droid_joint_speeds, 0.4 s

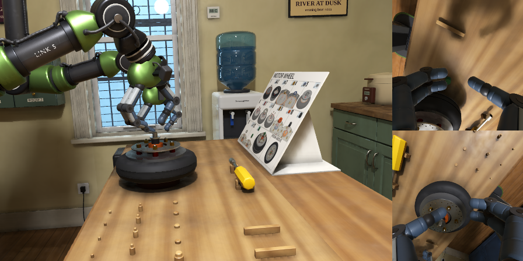R joints -15 -8 122 14 -77 160, 443 -98 168, 0 1 -100, -81 -59 -1, 35, tips 0 -26 130, 12 26 131, -12 25 131. L joints -11 -11 114 -21 -69 -147, 448 186 102, 0 1 -100, 94 34 0, 32, tips 0 25 129, 12 -24 131, -12 -24 131. Torso joints 778. Base. Camera 486 -800 284, 7 98 -18, 100 -8 -4

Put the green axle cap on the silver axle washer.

[0.68, -0.09, 0.09, 0.11, -0.03, -0.16, 0.72, 0.000, 0.000, 0.000, 0.000, 0.000, 0.000, 0.000, 0.000, 0.000, -0.25, 0.05, -0.26, 0.14, 0.27, -0.22, 0.75, 0.000, 0.000, 0.000, 0.000, 0.000, 0.000, 0.000, 0.000, 0.000, 0.000, 0.000, 0.000, 0.000]
